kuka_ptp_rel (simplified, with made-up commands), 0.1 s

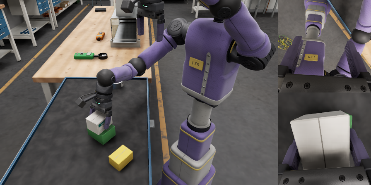R joints 48 23 -29 76 35 -90 8, 477 -172 75, 34 7 -94, 20 -98 0, 68. L joints 144 -13 -119 39 152 -108 49, 323 -62 409, 0 0 -100, 0 -100 0, 68. Torso joints 555. Camera 766 363 618, -56 -60 -57, -73 68 0

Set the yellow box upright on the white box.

R: PTP_REL {A1 0.26, A2 0.17, A3 0.15, A4 0.55, A5 0.20, A6 -0.73, A7 0.14}
